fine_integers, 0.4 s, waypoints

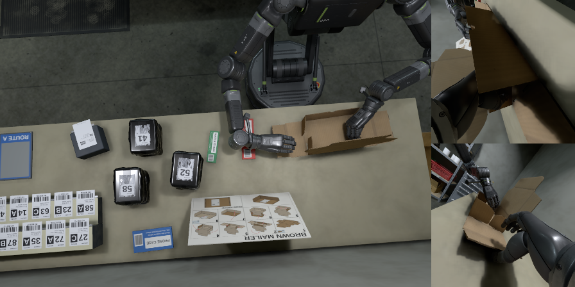R 537 -215 40, 8 61 -79, 10 78 61, 65, tips 15 6 125, 21 85 125, 4 86 125, -12 86 122, -27 87 109. L 537 102 26, 76 21 -62, -23 97 4, 0, tips 16 -42 123, 20 -55 126, 6 -52 124, -12 -49 120, -27 -51 108. Base. Camera 723 -517 1339, -15 1 -99, 7 100 0
53663,-21547,4017,1856,29304,10014,6490,1541,562,12461,2124,8498,12513,395,8605,12515,-1246,8597,12167,-2719,8674,10917,53651,10193,2599,-2327,22319,1739,0,1566,-4245,12275,1977,-5481,12592,580,-5187,12384,-1242,-4867,11967,-2674,-5136,10804,0,0,0

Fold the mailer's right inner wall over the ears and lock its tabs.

53622,-19231,8228,2155,29639,8921,2327,1632,2568,12142,2070,7340,12406,397,7881,12442,-1246,8151,12175,-2756,8337,10911,53534,10109,1643,-2298,22450,1773,0,2150,-8093,9801,1939,-2821,11184,522,-4229,11875,-1199,-4653,11860,-2684,-5137,10803,-1,6,3
